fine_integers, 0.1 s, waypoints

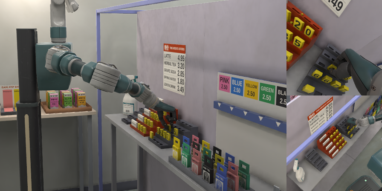R 559 -141 75, 20 4 -98, 96 21 20, 0, tips 15 35 125, 16 57 126, 7 43 74, -10 40 66, -21 39 59. Base. Camera 218 -1996 519, 12 98 -16, 99 -12 0
55937,-14106,7508,18844,23403,2379,35,1490,3472,12492,1582,5679,12627,662,4334,7380,-962,4043,6570,-2145,3927,5933,0,0,0

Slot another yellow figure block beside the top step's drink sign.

55937,-14106,7908,18849,23405,2377,97,1591,4591,12090,1773,4708,12165,662,4333,7079,-962,4043,6270,-2095,3927,5633,3,-29,-4
